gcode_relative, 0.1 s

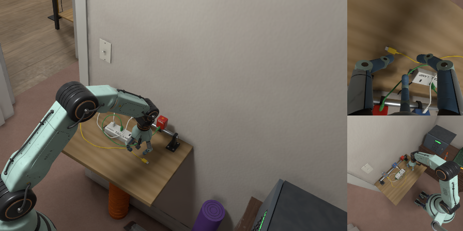R 506 -141 83, 0 7 -100, 12 99 7, 57, tips 0 -36 146, 32 19 146, -32 18 146. Base. Camera -295 -591 1150, 69 27 -67, 49 -85 16

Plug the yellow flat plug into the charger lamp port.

G91 G1 X0.4 Y-1.3 Z-2.1 A0.0 B0.0 C0.0 S56.8
